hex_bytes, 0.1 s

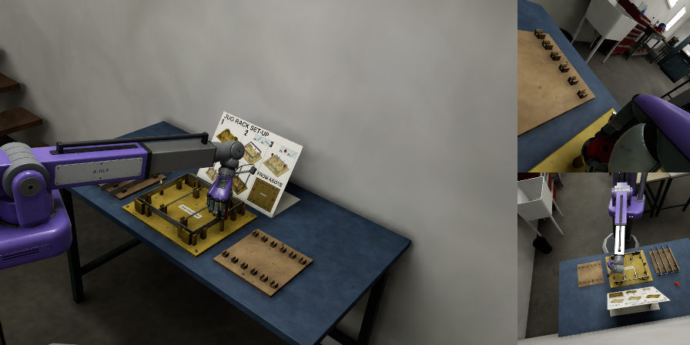R -39 1030 1452, 1 100 1, -32 1 -95, 24, tips 16 26 122, 21 65 123, 4 65 123, -13 59 119, -28 61 108. Base. Camera 1105, 4 50 86, 100 -9 0

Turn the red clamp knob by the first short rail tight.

7FF7F88007FA80980DE77800800800800800800800800800800800800800800800800800800
